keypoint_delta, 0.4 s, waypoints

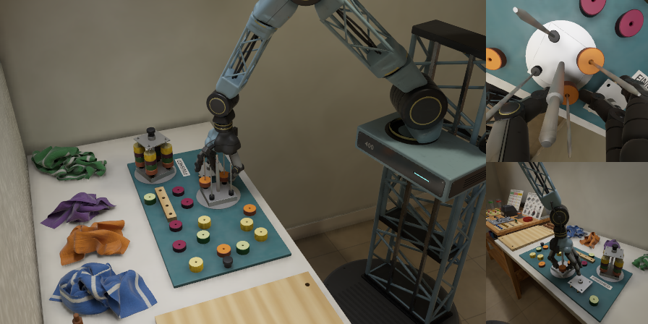R -65 1027 1501, -1 100 2, -78 -2 63, 37, tips 0 -31 176, 30 94 176, 0 29 178, -30 94 176. Camera 1104, 0 55 84, 100 0 0

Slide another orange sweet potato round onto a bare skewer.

R501506500505500495491499505t500494500i500506497m500505500r500505498
